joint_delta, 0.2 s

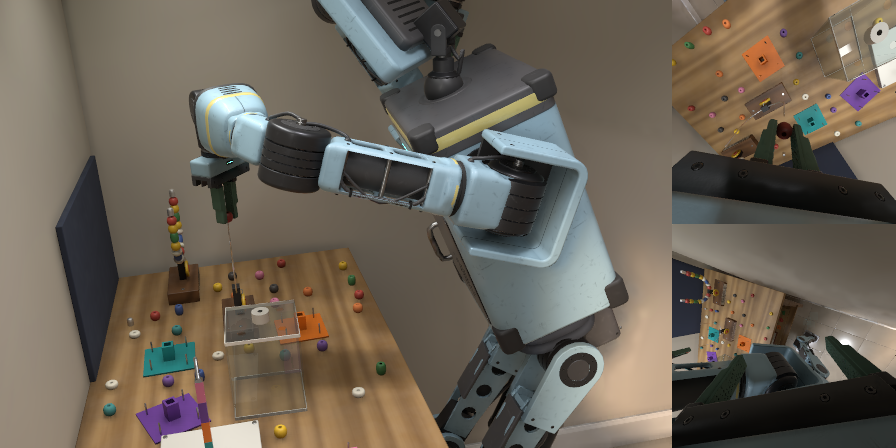R joints 162 -2 26 125 23 110 79, 31 -380 483, 35 0 -94, -77 -57 -28, 110. L joints 128 4 -93 73 -73 93 32, 503 -34 277, 0 0 -100, 61 79 -1, 20. Torso joints 450. Base. Camera 388 1282 765, -7 -93 -37, -99 10 -6

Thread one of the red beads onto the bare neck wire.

R501500500500500500500500 L485503489516484481509480 B500500500
